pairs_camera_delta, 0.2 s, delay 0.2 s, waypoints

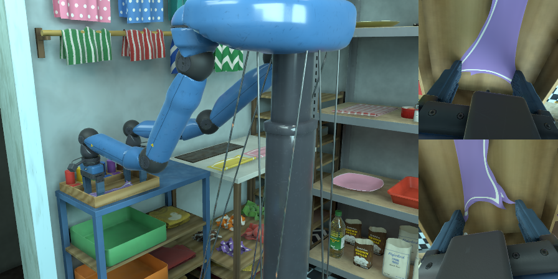R -313 174 1679, 1 97 23, -79 -13 60, 85. L -445 210 1537, 2 97 25, 72 16 -67, 84. Base. Camera 1323, -1 -97 -24

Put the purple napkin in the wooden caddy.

R: position x=+0 y=+4 z=+1 rotation rx=+0.2 ry=-0.8 rz=-0.8 grip=+1 | L: position x=-2 y=+12 z=+0 rotation rx=-0.6 ry=+0.2 rz=+0.0 grip=-3 | base forward=+0 left=+0 turn_left=+0.0
